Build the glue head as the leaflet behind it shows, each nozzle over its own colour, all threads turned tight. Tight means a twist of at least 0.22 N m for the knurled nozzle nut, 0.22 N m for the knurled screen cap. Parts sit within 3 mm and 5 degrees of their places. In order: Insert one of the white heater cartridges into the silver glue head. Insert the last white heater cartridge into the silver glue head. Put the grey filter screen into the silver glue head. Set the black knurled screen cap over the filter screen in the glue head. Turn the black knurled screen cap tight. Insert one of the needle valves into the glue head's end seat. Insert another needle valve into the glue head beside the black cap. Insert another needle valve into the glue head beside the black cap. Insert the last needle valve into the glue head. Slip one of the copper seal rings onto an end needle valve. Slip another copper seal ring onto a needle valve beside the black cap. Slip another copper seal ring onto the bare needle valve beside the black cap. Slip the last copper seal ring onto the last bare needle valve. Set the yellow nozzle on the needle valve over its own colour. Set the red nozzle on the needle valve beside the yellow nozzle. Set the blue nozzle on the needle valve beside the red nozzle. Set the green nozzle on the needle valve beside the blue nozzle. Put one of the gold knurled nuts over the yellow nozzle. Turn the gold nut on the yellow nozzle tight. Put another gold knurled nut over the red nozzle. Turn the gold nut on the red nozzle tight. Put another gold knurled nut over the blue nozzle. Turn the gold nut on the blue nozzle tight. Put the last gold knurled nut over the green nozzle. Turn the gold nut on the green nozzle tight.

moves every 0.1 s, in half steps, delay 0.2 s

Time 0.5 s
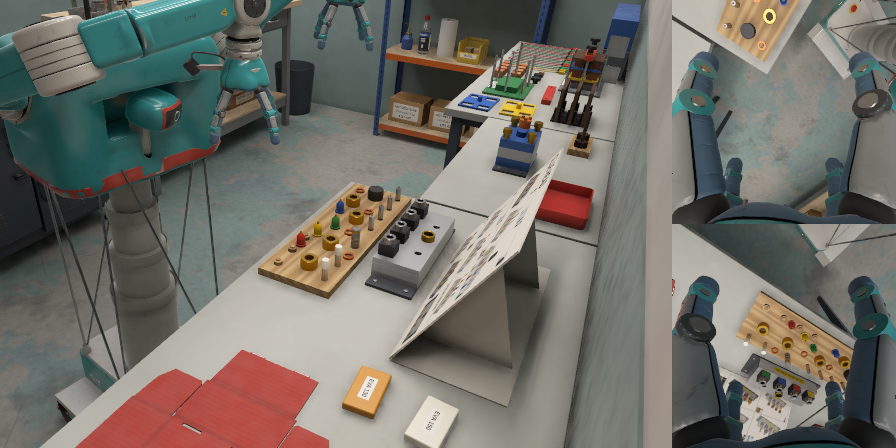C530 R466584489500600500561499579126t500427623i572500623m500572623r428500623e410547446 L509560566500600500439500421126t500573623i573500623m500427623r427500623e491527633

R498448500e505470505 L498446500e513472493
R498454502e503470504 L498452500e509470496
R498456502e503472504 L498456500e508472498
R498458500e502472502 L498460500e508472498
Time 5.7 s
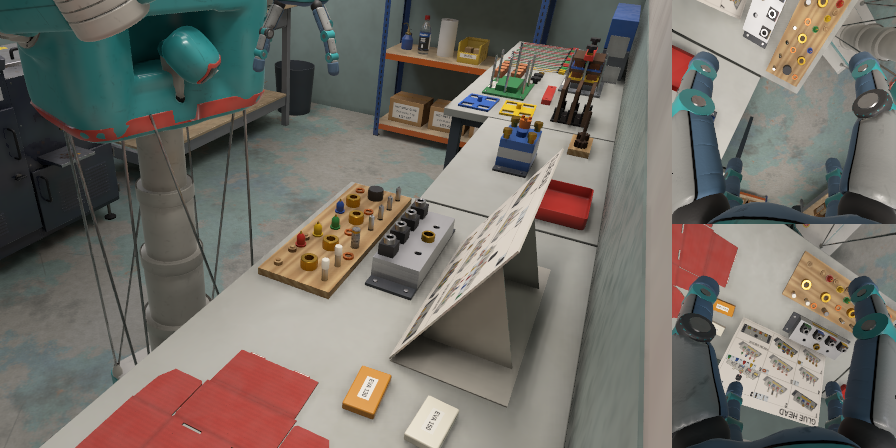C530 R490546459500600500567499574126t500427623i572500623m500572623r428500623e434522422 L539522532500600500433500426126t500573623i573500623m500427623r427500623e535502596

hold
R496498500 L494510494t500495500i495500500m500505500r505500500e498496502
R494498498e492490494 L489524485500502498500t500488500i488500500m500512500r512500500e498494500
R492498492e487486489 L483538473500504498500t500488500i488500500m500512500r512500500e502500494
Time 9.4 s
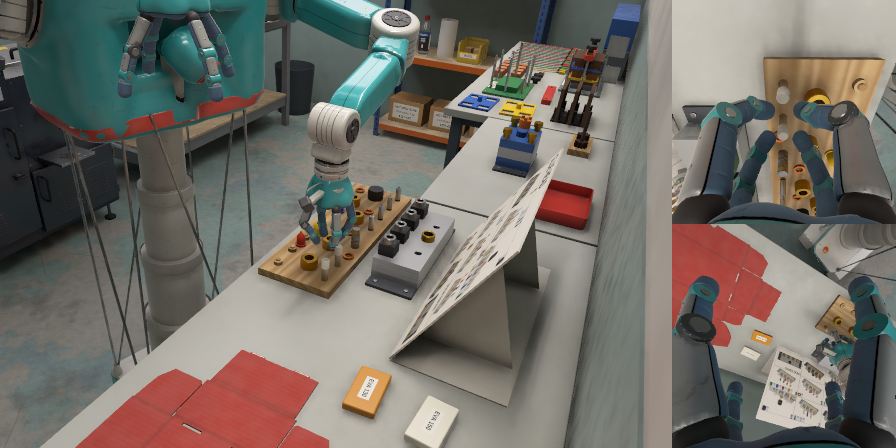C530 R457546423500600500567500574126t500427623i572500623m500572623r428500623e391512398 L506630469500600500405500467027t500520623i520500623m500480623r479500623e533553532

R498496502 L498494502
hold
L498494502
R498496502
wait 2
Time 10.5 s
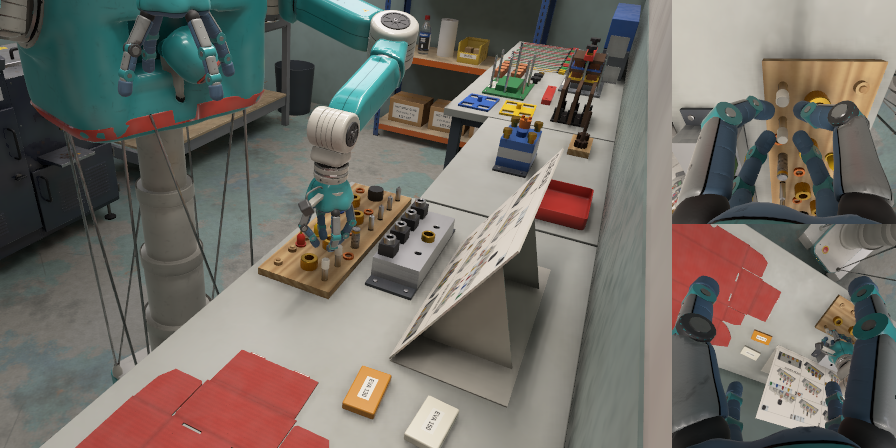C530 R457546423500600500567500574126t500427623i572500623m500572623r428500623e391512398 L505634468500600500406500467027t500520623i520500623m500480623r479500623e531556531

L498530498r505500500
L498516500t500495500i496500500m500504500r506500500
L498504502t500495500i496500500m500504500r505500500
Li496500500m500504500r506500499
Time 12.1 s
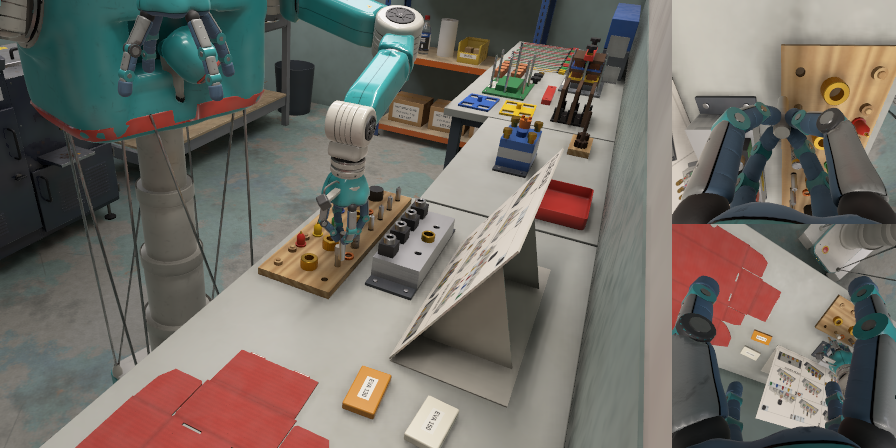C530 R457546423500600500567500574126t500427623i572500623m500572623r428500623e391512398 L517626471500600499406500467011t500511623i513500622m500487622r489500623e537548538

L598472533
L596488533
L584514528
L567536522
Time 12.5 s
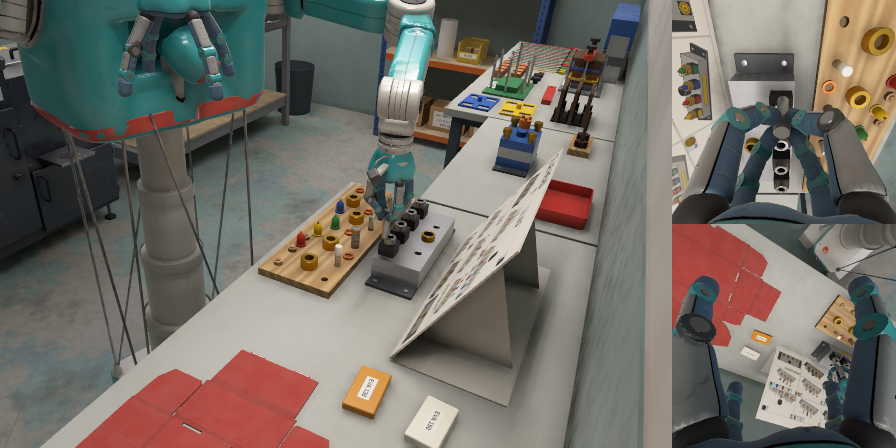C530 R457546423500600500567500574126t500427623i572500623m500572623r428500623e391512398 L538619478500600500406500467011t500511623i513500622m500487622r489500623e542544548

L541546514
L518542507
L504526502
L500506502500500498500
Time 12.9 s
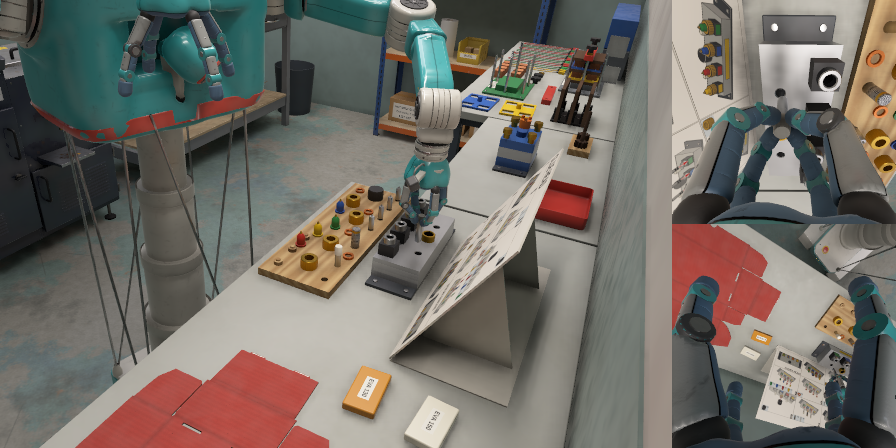C530 R457546423500600500567500574126t500427623i572500623m500572623r428500623e391512398 L550626482500600500406500467011t500511623i513500622m500487622r489500623e542548550

L498498502
hold
hold
L498502502
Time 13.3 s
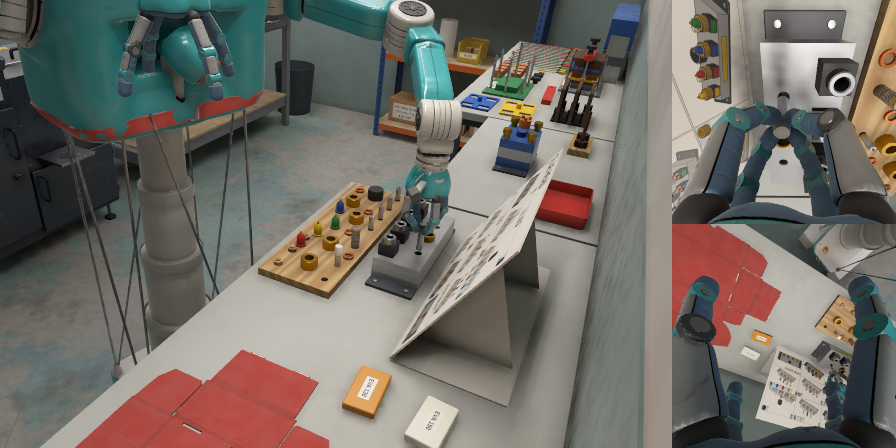C530 R457546423500600500567500574126t500427623i572500623m500572623r428500623e391512398 L551630482500600500405500467011t500511623i513500622m500487622r489500623e541550549

L498510502
L498518502
L498520502
L498524500
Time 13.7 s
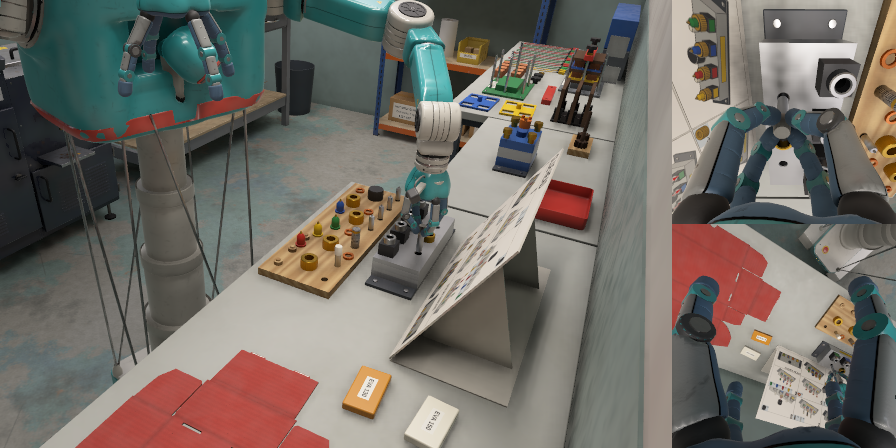C530 R457546423500600500567500574126t500427623i572500623m500572623r428500623e391512398 L551632482500600500405500467011t500511623i513500622m500487622r489500623e541552549

L498526500
L498522500
L498516500
hold
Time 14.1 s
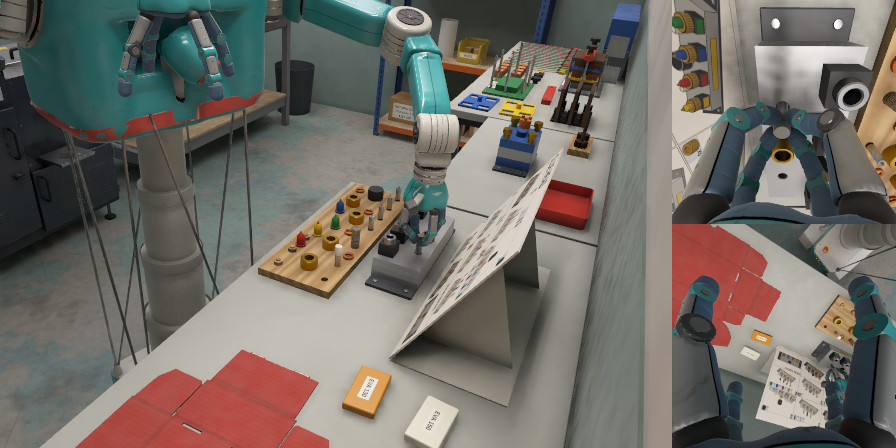C530 R457546423500600500567500574126t500427623i572500623m500572623r428500623e391512398 L551638482500600500405500467011t500511623i513500622m500487622r489500623e540555547

hold
hold
Lt500497499i496500498m500504498r505500498
L498496502500500502500t500499500i499500500m500501500r501500500
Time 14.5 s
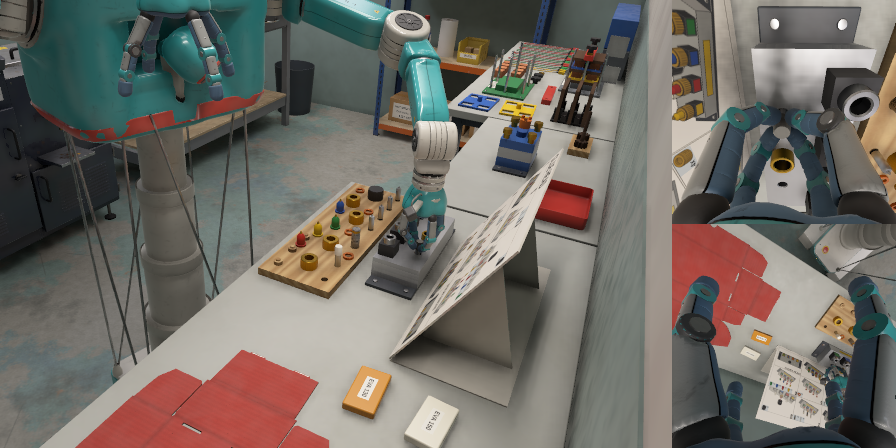C530 R457546423500600500567500574126t500427623i572500623m500572623r428500623e391512398 L551639482500600500405500467011t500511623i513500622m500487622r489500623e539556547

Lt500502500i501500500m500499500r498500500
L500494502t500503500i503500500m500497500r497500500
L500478500t500504499i504500499m500496499r496500499
L496458500t500507500i507500500m500493500r493500500
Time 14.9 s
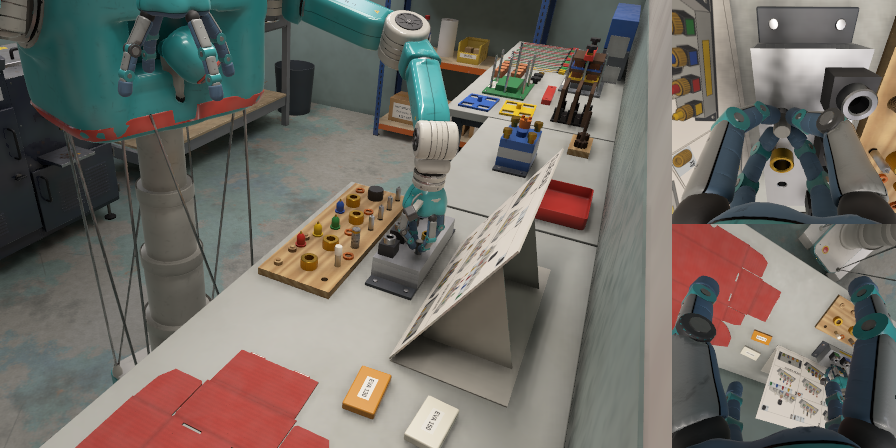C530 R457546423500600500567500574126t500427623i572500623m500572623r428500623e391512398 L550639482499600500405500467013t500512623i514500623m500486623r488500624e539556547

L478444499i505500500m500496500r493500500
L456442500t500505501i503500501m500497501e511462511
L428454498e506468504
L406470497t500501500e502478494
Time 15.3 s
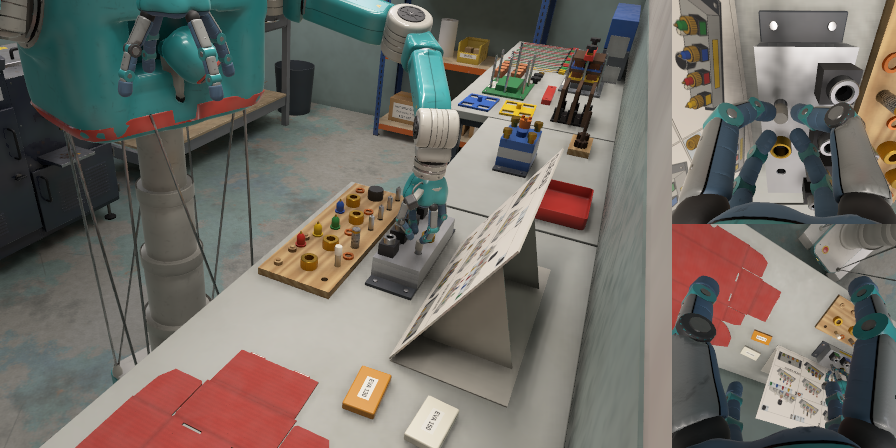C530 R457546423500600500567500574126t500427623i572500623m500572623r428500623e391512398 L548631482500600500405500467026t500519623i520500622m500480623r481500623e542550549

L396488496
L396502496
R498496502 L400518495
L410532497
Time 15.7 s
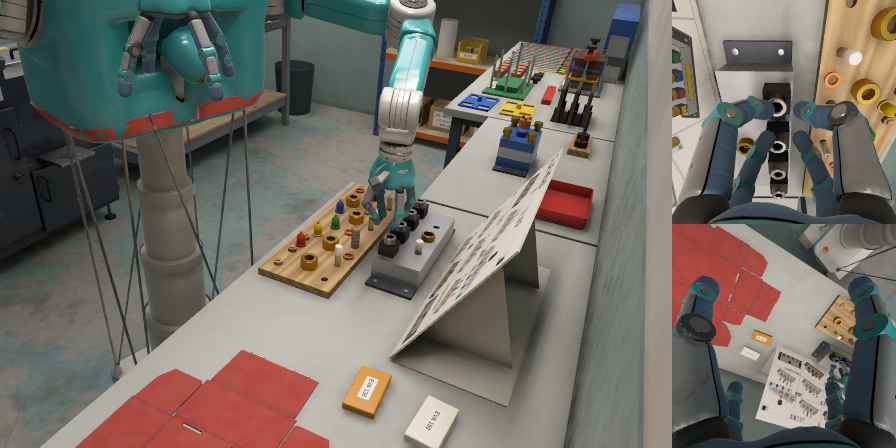C530 R457546423500600500567500574126t500427623i572500623m500572623r428500623e391512398 L528626481500600500405500467028t500520623i520500623m500479623r479500623e541547547

L438538499
L468536500
L488522501
L496506500
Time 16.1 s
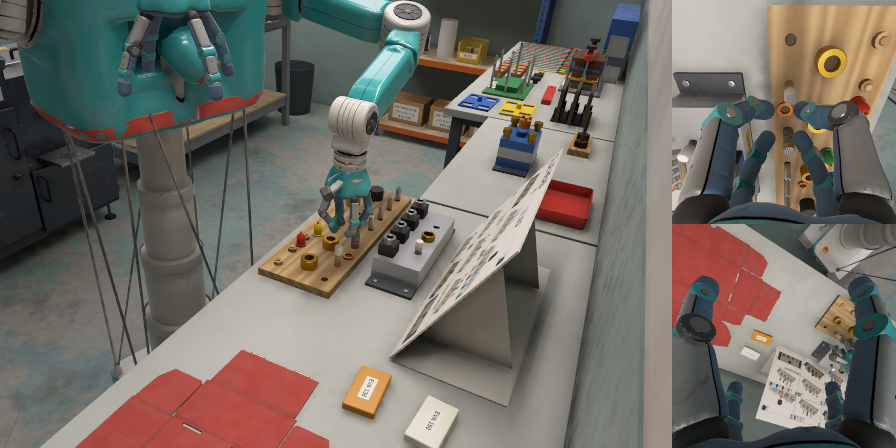C530 R457546423500600500567500574126t500427623i572500623m500572623r428500623e391512398 L513632480500600500405500467028t500520623i520500623m500479623r479500623e539551542

hold
hold
L500514502
L500530502500500498500t500496500i496500500m500504500r504500500
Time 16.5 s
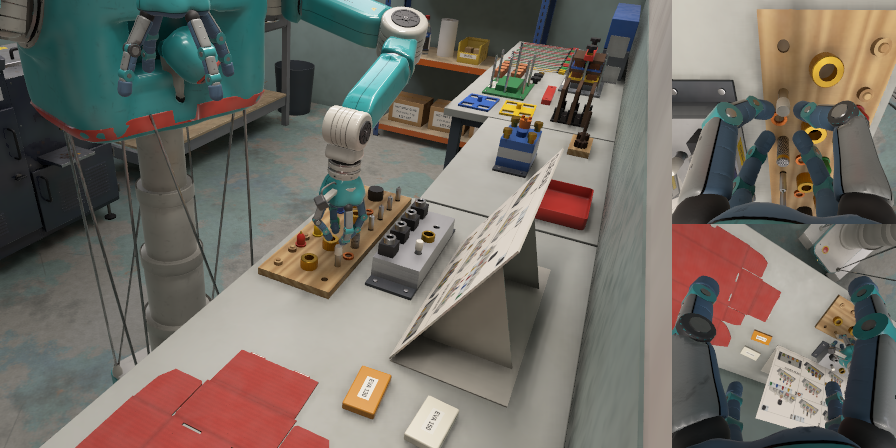C530 R457546423500600500567500574126t500427623i572500623m500572623r428500623e391512398 L511635480499600500405499467028t500520623i520500623m500479623r479500623e538553541

L500536502t500495500i495500500m500505500r505500500
L498530500i495500500m500505500r505500500
L498518500t500495500i495500500m500505500r505500500
Lt500495500i495500500m500505500r505500500
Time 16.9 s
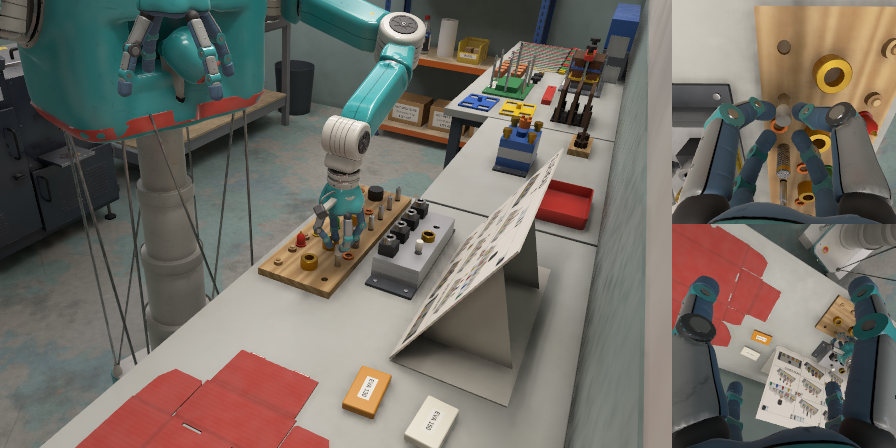C530 R457546423500600500567500574126t500427623i572500623m500572623r428500623e391512398 L512641480500600500405500467021t500517623i517500623m500482623r482500623e536558540

Lt500495500i495500500m500505500r505500500
Lt500495500i495500500m500506500r506500500
Lt500499500i498500499m500503499r502500499
Lt500496497i493500496m500508496r507500496
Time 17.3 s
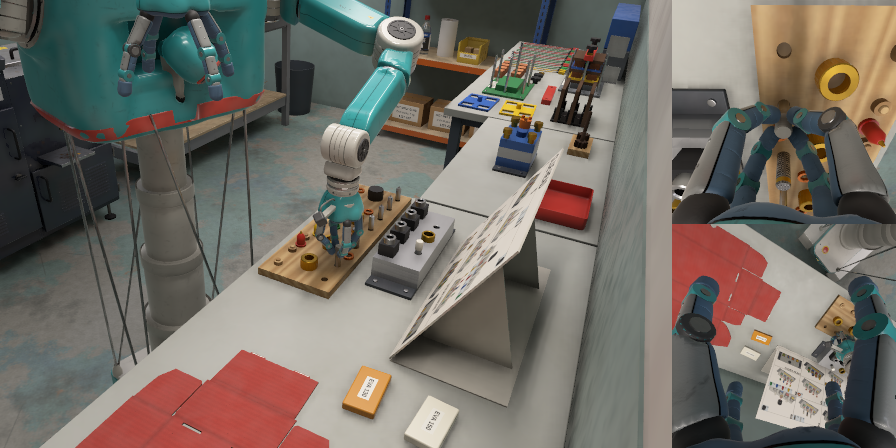C530 R457546423500600500567500574126t500427623i572500623m500572623r428500623e391512398 L511643480500600500405500467012t500512624i513500624m500486625r487500624e536558540

L500496502t500492495i488500493m500513492r512500493
L500478502t500490494i486500492m500514491r514500492
L502456502t500491495m500514492
L517432509r513500493
L533420520
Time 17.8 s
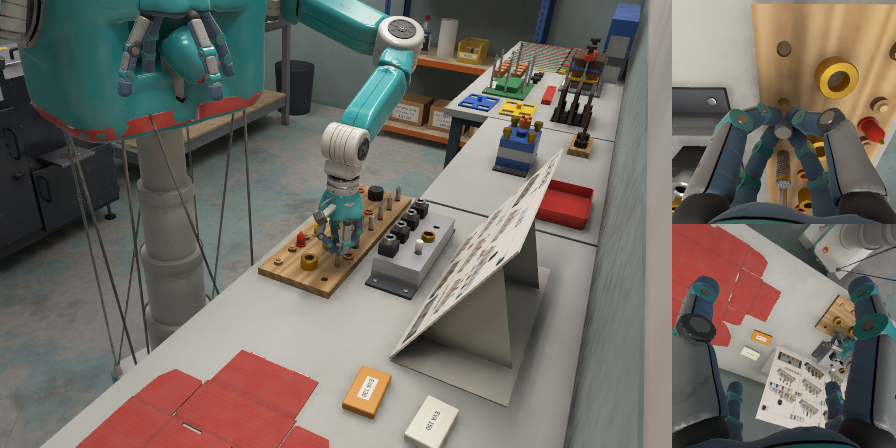C530 R457546423500600500567500574126t500427623i572500623m500572623r428500623e391512398 L512640480500600500405500467010t500511623i512500623m500488623r488500623e537556541

L556424533
L572438542
L583454548
L587466549
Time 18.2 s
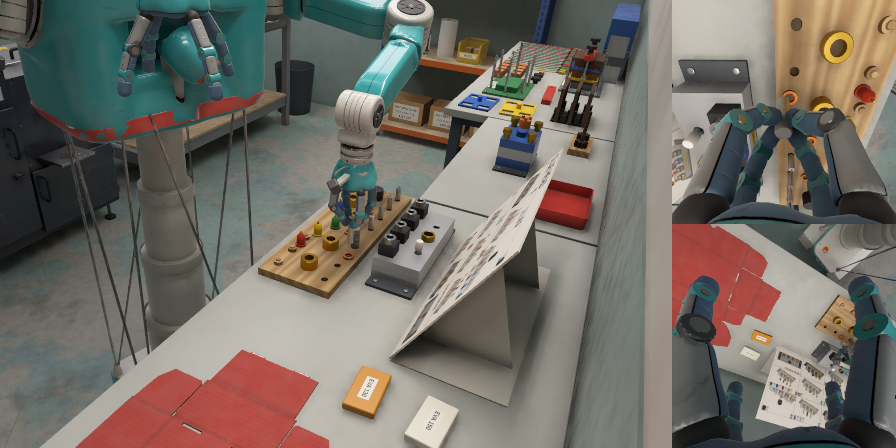C530 R457546423500600500567500574126t500427623i572500623m500572623r428500623e391512398 L521625485500600500405500467010t500511623i512500623m500488623r488500623e543545551

L589478551
L591486553
L591496553
L591508551
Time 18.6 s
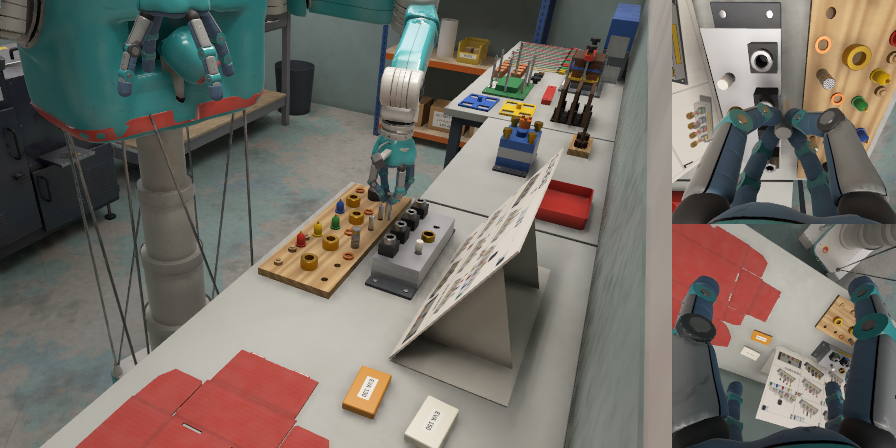C530 R457546423500600500567500574126t500427623i572500623m500572623r428500623e391512398 L538620494500600500405500467010t500511623i512500623m500488623r488500623e546541562

L585524547
L574538542
L550542529
L525538515
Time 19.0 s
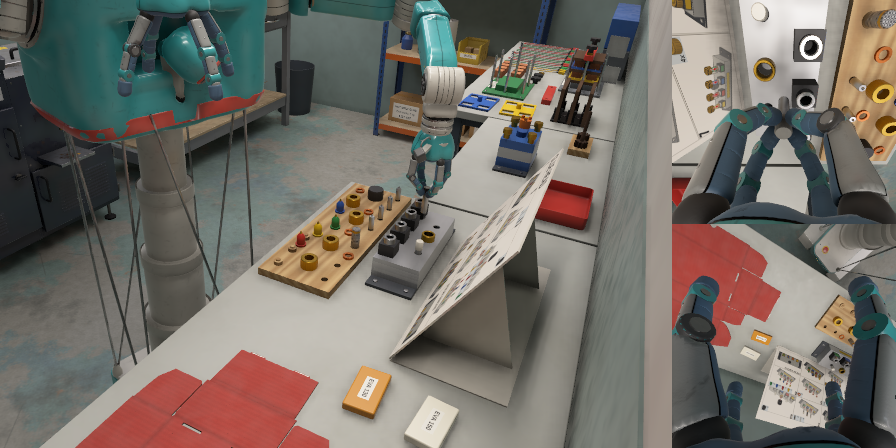C530 R457546423500600500567500574126t500427623i572500623m500572623r428500623e391512398 L559623506500600500405500467010t500511623i512500623m500488623r488500623e546543572

L508522506
L500506502
hold
hold
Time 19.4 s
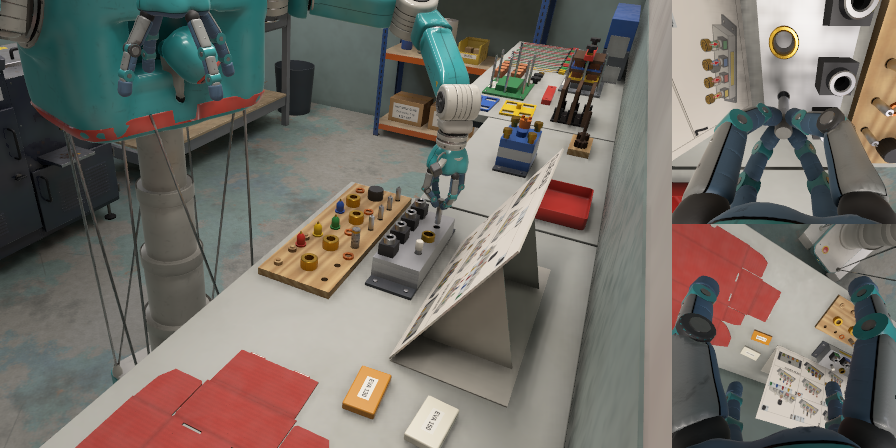C530 R457546423500600500567500574126t500427623i572500623m500572623r428500623e391512398 L565630509500600500405500467010t500511623i512500623m500488623r488500623e546546572

hold
L498502500498500500500
L498510500
L498516500
L498520500
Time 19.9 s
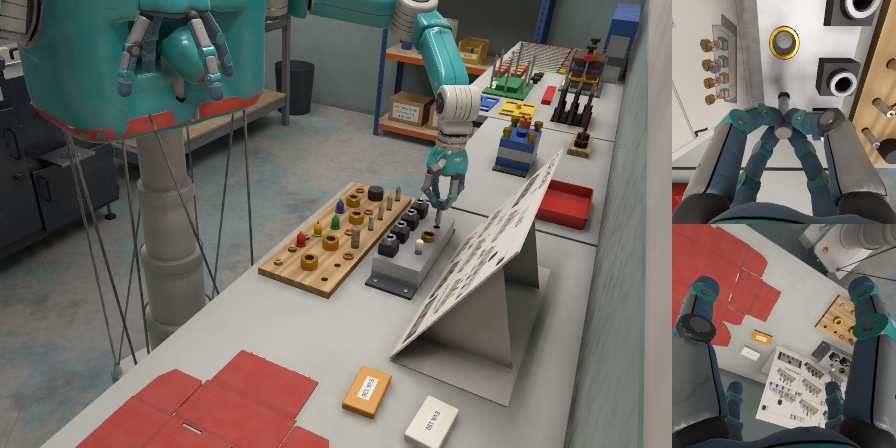C530 R457546423500600500567500574126t500427623i572500623m500572623r428500623e391512398 L564631509500600500405500467010t500511623i512500623m500488623r488500623e546547572

L498524500
L498528500
L498524500
L498516502
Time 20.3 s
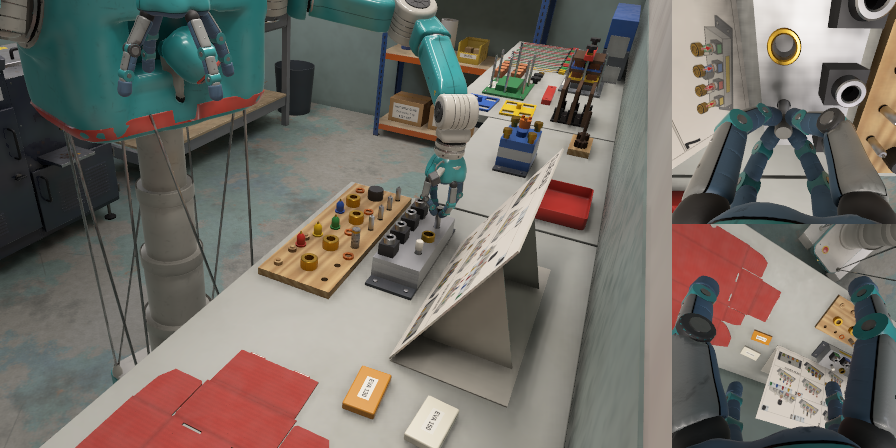C530 R457546423500600500567500574126t500427623i572500623m500572623r428500623e391512398 L564635509500600500405500467010t500511623i512500623m500488623r488500623e546549571

L498506500
hold
hold
Lt500494497i491500495m500510495r510500495
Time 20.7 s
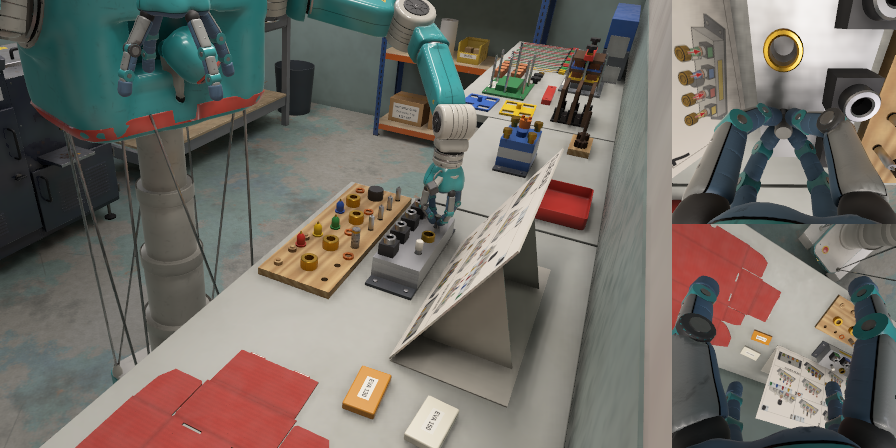C530 R457546423500600500567500574126t500427623i572500623m500572623r428500623e391512398 L564639509500600500405500467010t500511623i511500623m500488623r488500623e545552570

Lt500498499i497500499m500504499r503500499
Lt500501500i501500500m500499500r499500500
L500494500e502492496
Re498494502 L498476500t500502500i502500500m500499500r499500500
L496456500t500503500i503500500m500498500r498500500
L478446497t500508500i508500500m500492500r492500500
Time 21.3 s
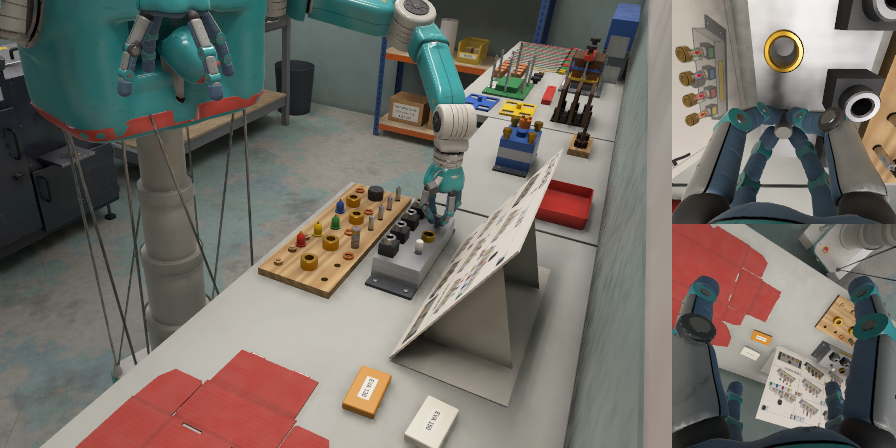C530 R457546423500600500567500574126t500427623i572500623m500572623r428500623e391512398 L564639508500600500405500468014t500512623i513500623m500486624r486500623e545551570

L452448493t500508500i508500500m500491499r492500499
L423462484m500494500r493500500
L403478479502500502500t500503500m500497500
L393492476
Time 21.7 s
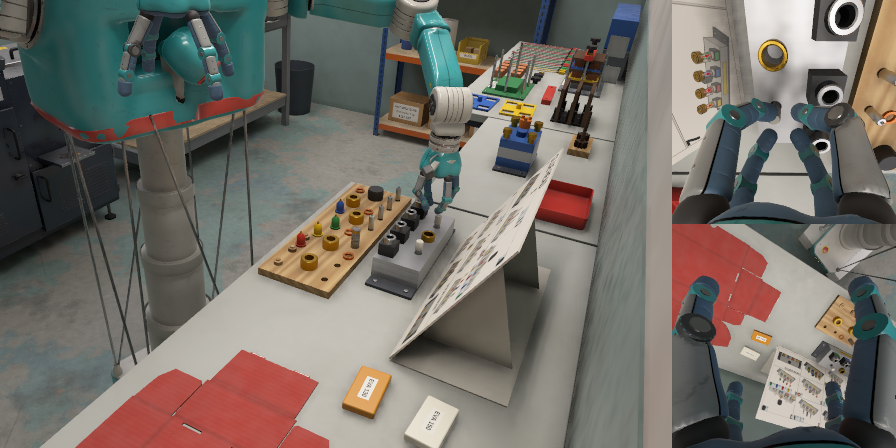C530 R457546423500600500567500574126t500427623i572500623m500572623r428500623e391512398 L557628507500600499405500467028t500520623i520500623m500479623r480500623e546544572

L391504476
L395514478500500500500
L403520477
L425526484
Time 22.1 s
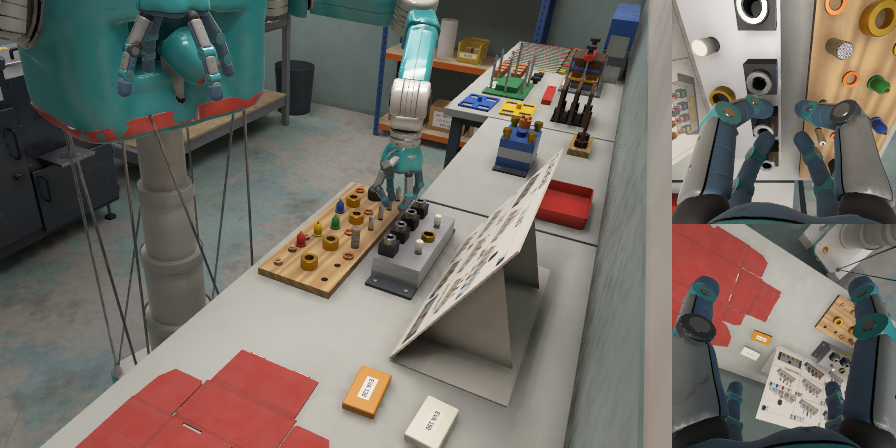C530 R457546423500600500567500574126t500427623i572500623m500572623r428500623e391512398 L535628501500600500405500468031t500522623i522500623m500478623r478500623e546546566

L451526491
L478516495
L492504498
hold
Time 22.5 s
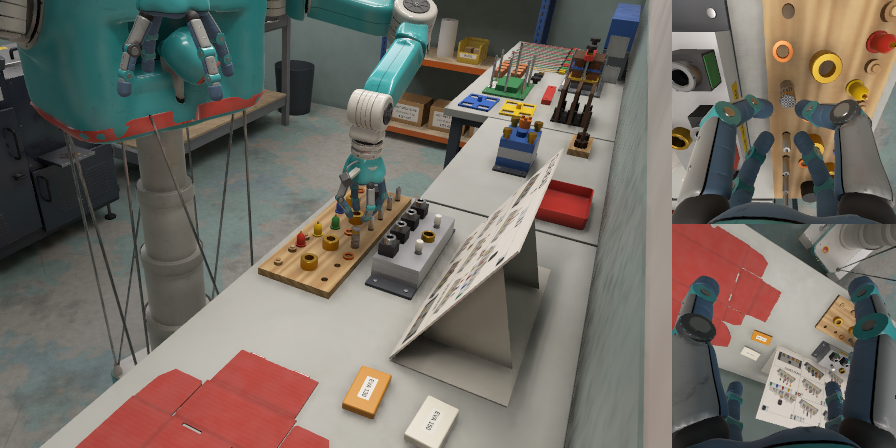C530 R457546423500600500567500574126t500427623i572500623m500572623r428500623e391512398 L521634498500600500405500468031t500522623i522500623m500478623r478500623e544551560

hold
hold
L500514502
L502530502t500496500i496500500m500505500r505500500
L500536502t500495500i495500500
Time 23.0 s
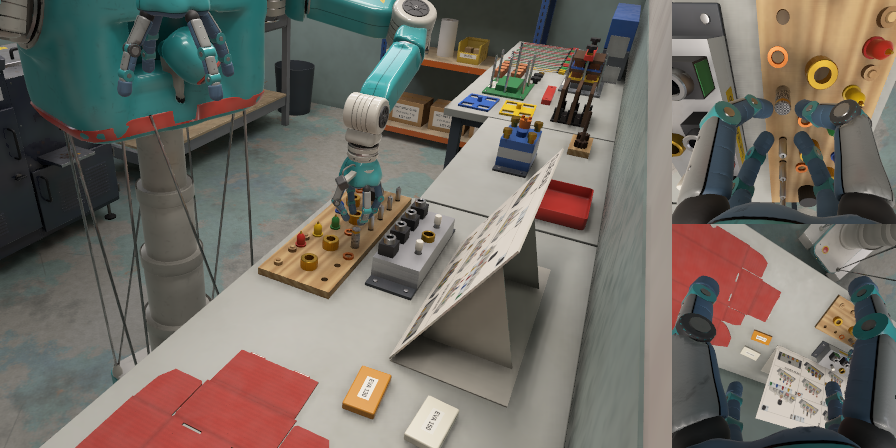C530 R457546423500600500567500574126t500427623i572500623m500572623r428500623e391512398 L520634498499600500405499468031t500522623i522500623m500478623r478500623e544551560

L500530500i495500500m500506500r506500500
L498518500t500495500i495500500m500506500r506500500
Lt500495500i495500500m500506500r506500500
Lt500495500i495500500m500506500r506500500
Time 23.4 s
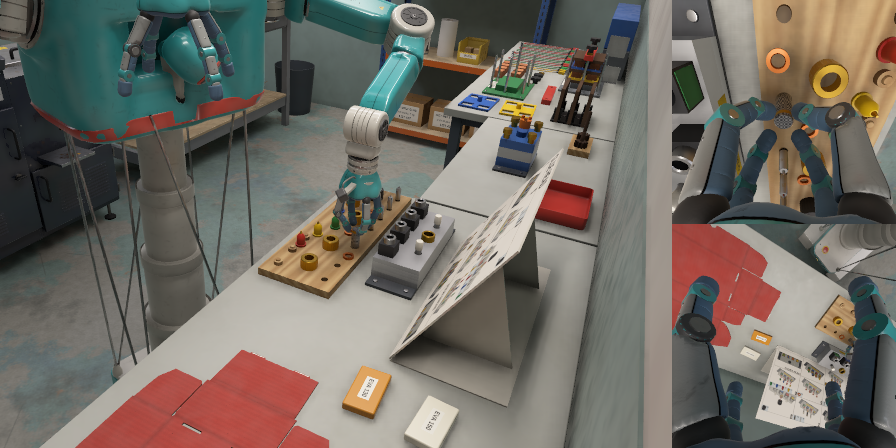C530 R457546423500600500567500574126t500427623i572500623m500572623r428500623e391512398 L521641498499600500405499468023t500518623i518500623m500482623r482500623e543555559

Li494500500r506500500
Lt500498499i495500498m500505498r505500498
Lt500494496i491500494m500510494r510500494
Lt500491494i486500491m500515491r514500491
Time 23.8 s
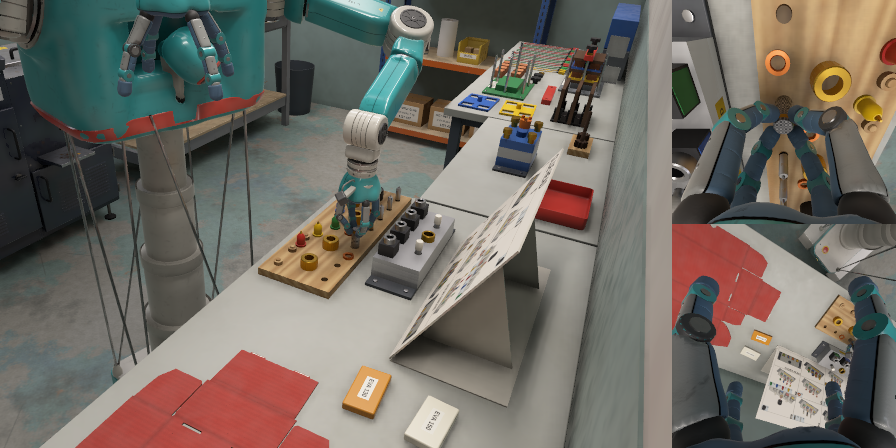C530 R457546423500600500567500574126t500427623i572500623m500572623r428500623e391512398 L521642498499600500405499468015t500514624i514500625m500486625r486500625e543555559

hold
L498486502
L500466502t500492496i487500493m500513493
L508442500
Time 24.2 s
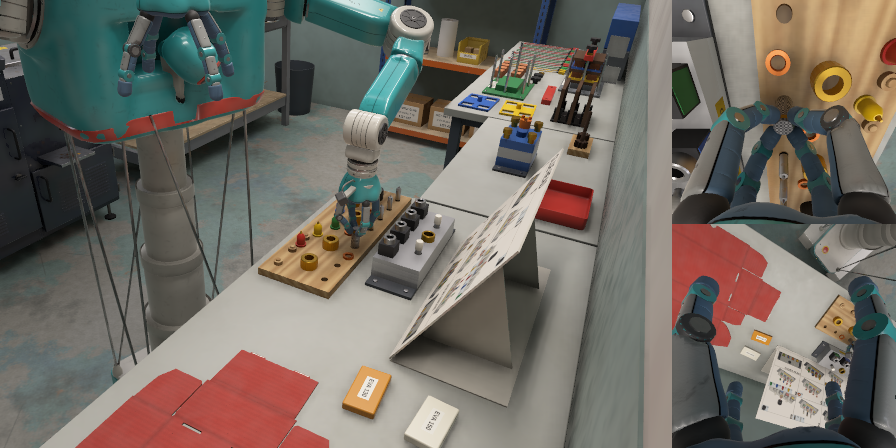C530 R457546423500600500567500574126t500427623i572500623m500572623r428500623e391512398 L520641498499600500405499468013t500513622i514500623m500487623r487500623e543555559

L522420499
L544414498e511440517
L566422496
L586442495
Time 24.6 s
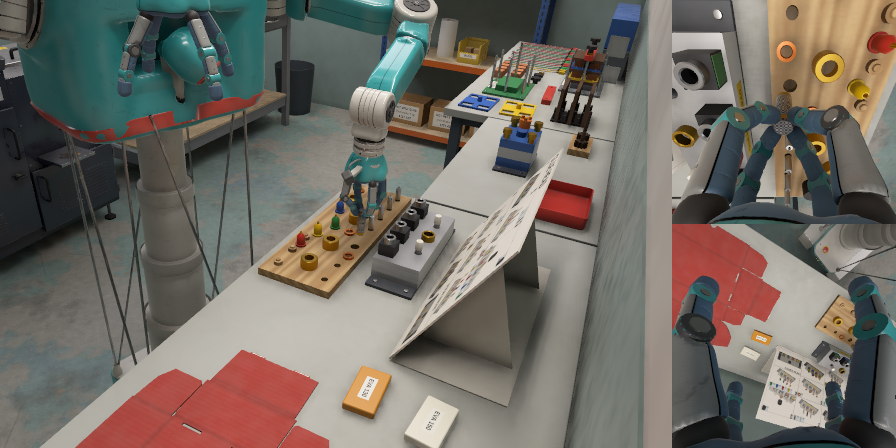C530 R457546423500600500567500574126t500427623i572500623m500572623r428500623e391511398 L526627498500600500405499468013t500514622i514500623m500487623r487500623e545545562

L598460493
L602484492
L598508493500500498500
L578526496
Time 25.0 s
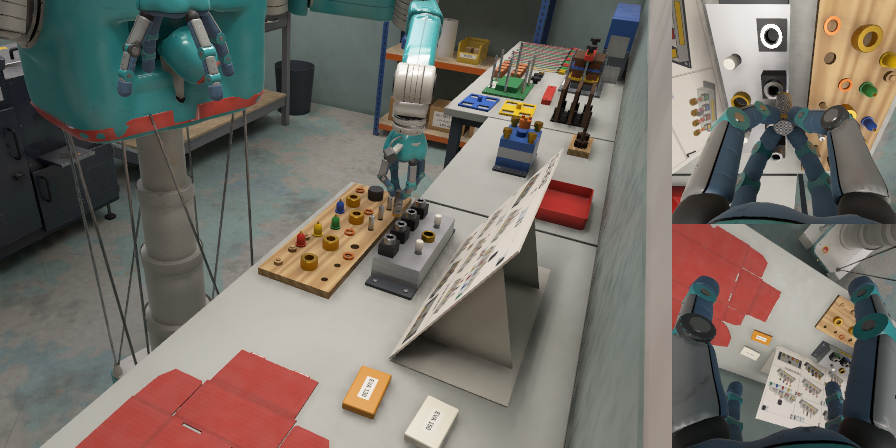C530 R457546423500600500567500574126t500427623i572500623m500572623r428500623e391511398 L546618496499600500405499467013t500514622i514500623m500487623r487500623e546540564

L546534498
L520530499
L506514502
hold
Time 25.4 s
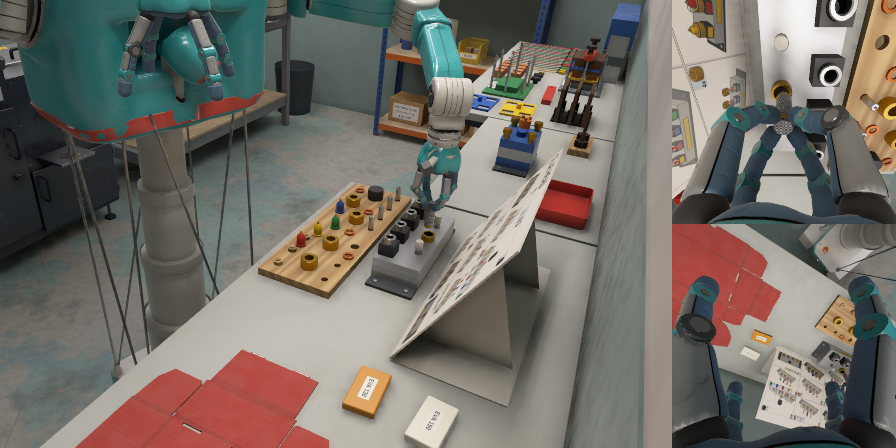C530 R457546423500600500567500574126t500427623i572500623m500572623r428500623e391511398 L558625495500600500405500467013t500514622i514500623m500487623r487500623e545545562

hold
hold
L498502500
L496510500
L496518502
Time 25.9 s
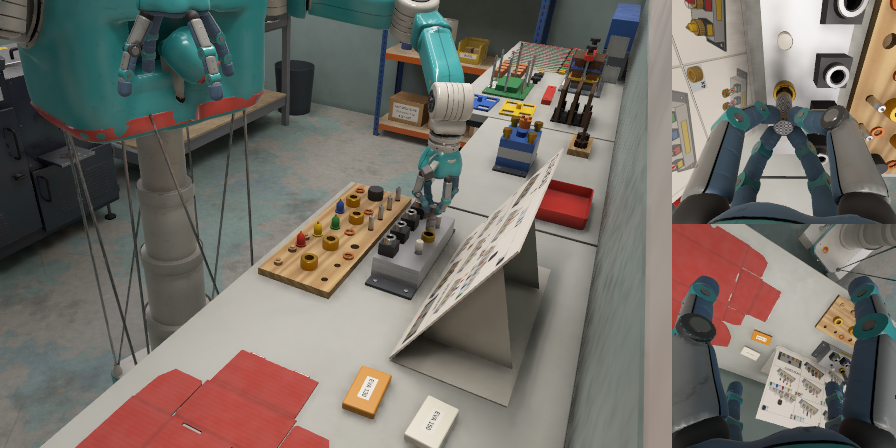C530 R457546423500600500567500574126t500427623i572500623m500572623r428500623e391511398 L558626495500600500405500467013t500514622i514500623m500487623r487500623e545545562

L498520502
L500524500
L498528500
L498530502
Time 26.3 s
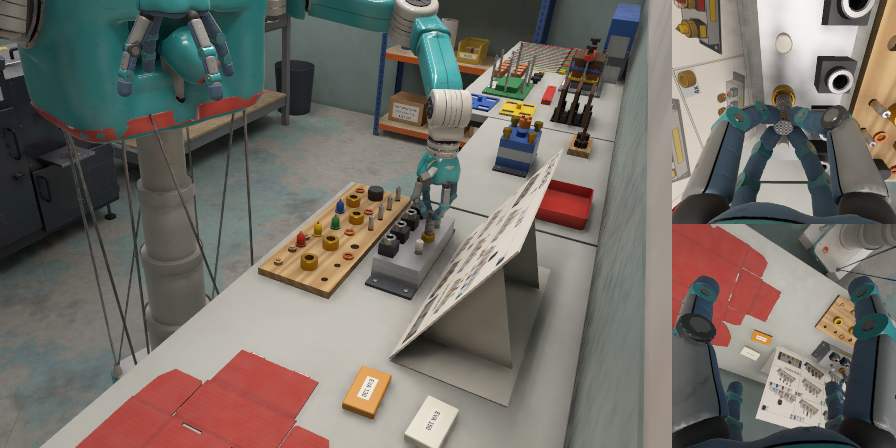C530 R457546423500600500567500574126t500427623i572500623m500572623r428500623e391511398 L558630495500600500405500467013t500514622i514500623m500487623r487500623e545548561

L498528502
L498522502
L498516500i487501493m501513493r513501493
Li487501493m501513493r513501493
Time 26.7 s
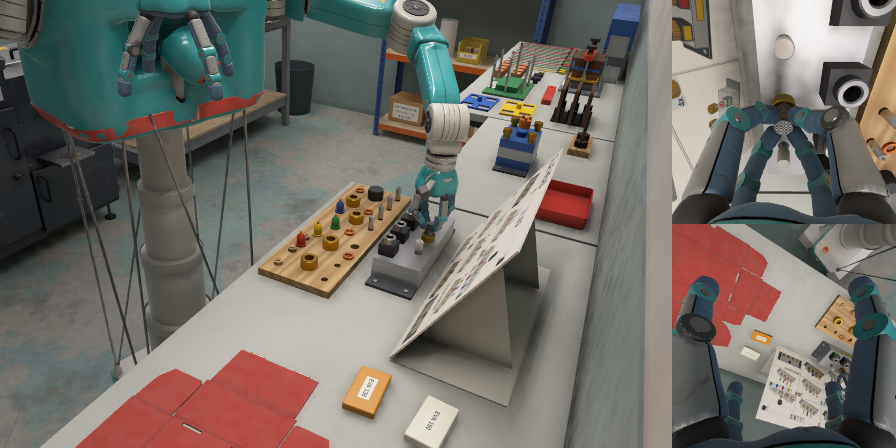C530 R457546423500600500567500574126t500427623i572500623m500572623r428500623e391511398 L558636495500600500405500468013t500514622i514500623m500487623r487500623e544551560

L498500500i487501493m501513493r513501493
Li487501493m501513493r513501493
Li487501493m501513493r513501493
Lt500494497i490501495m501510495r510501495
Lt500498499i496500498m500504498r503500498
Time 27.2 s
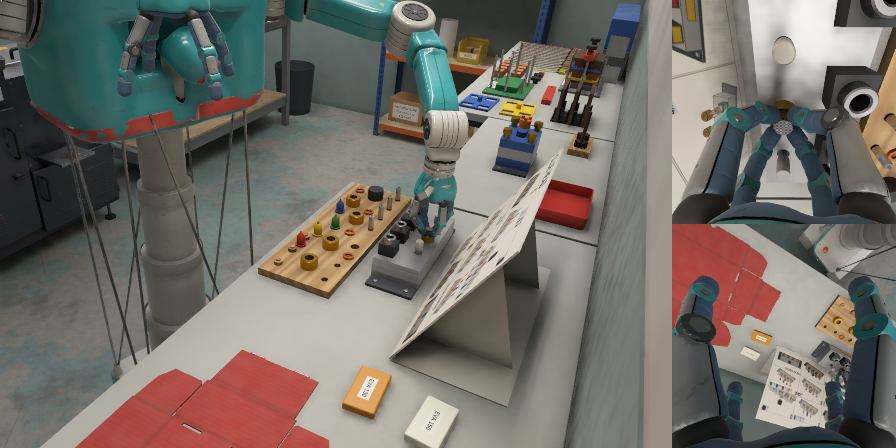C530 R457546423500600500567500574126t500427623i572500623m500572623r428500623e391511398 L558639495500600500405500467013t500514622i514500623m500487623r487500623e544553559

L498496502498500502500t500501500i501500500m500499500r499500500
Lt500502500i502500500m500498500r498500500
L500494502t500501500i500500499m500500499r500500499
L498478502t500501500i501500500m500499500r499500500
L496460506t500506500i506500500m500493500r493500500
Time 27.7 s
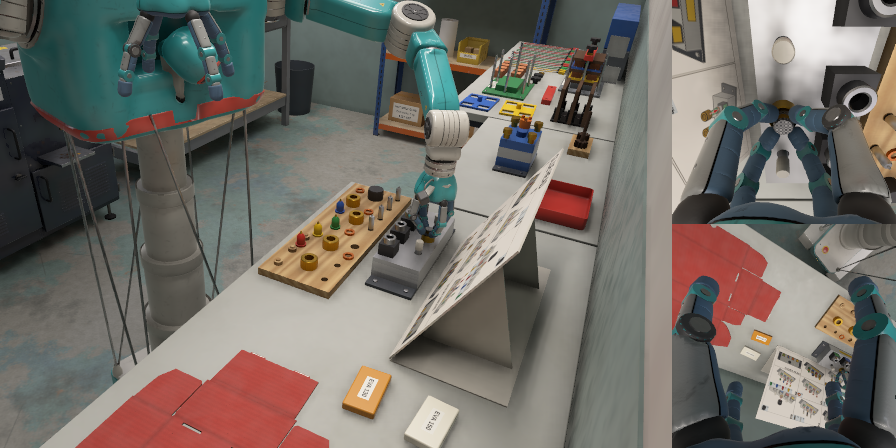C530 R457546423500600500567500574126t500427623i572500623m500572623r428500623e391511398 L558638496499600499405499468017t500516623i516500623m500485623r485500623e544553559

L489448523t500515500i515500500m500484500r484500500
L483448547m500485500r485500500
L472460574r489500500
L465476590
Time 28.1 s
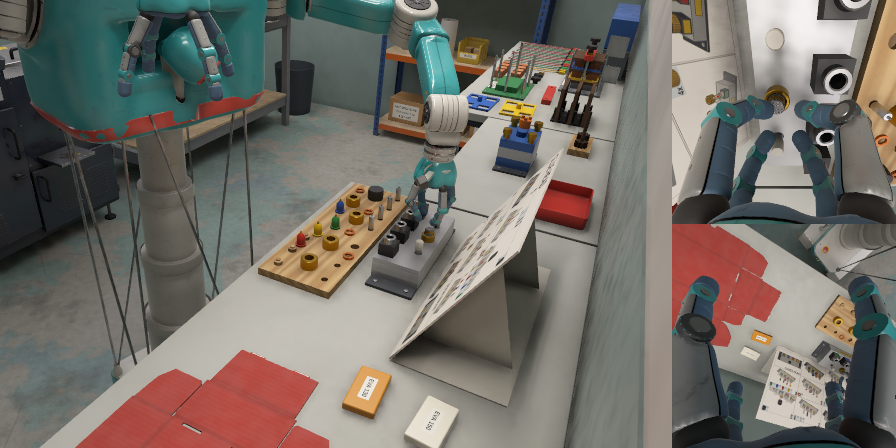C530 R457546423500600500567500574126t500427623i572500623m500572623r428500623e391511398 L556629500499600499405499468040t500527623i526500623m500474623r474500623e546546566

L461490598
L461500600e493474585
L459508598e488474579
L459512598
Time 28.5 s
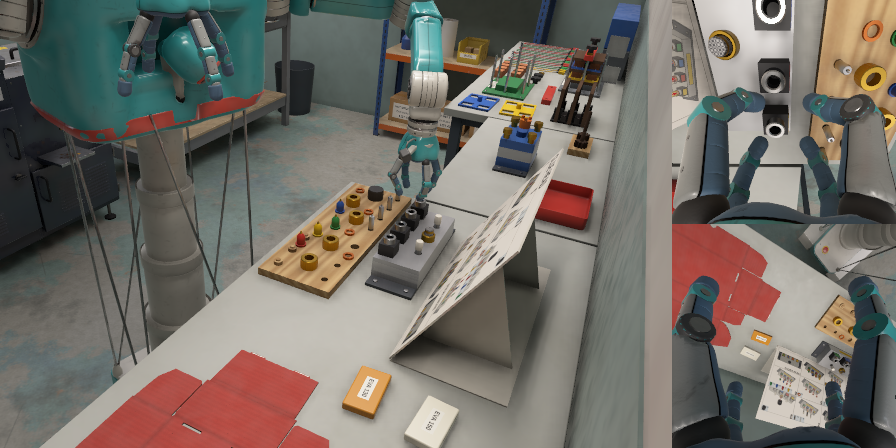C530 R457546423500600500567500574126t500427623i572500623m500572623r428500623e391511398 L548626520500600499405499468048t500531623i531500623m500469623r469500623e546540585

L461518596
L461524596
L463528592
L466532582
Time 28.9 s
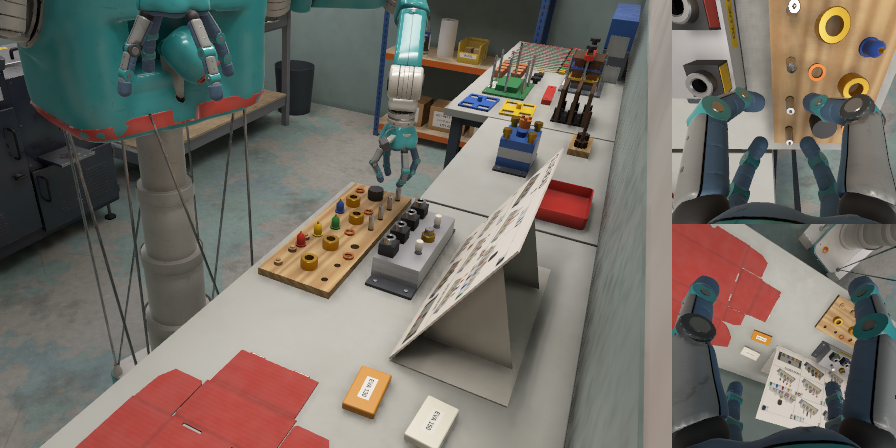C530 R457546423500600500567500574126t500427623i572500623m500572623r428500623e391511398 L540631541500600499405499468048t500531623i531500623m500469623r469500623e541537602

L475534559
L486530537
L493518516
L498506506
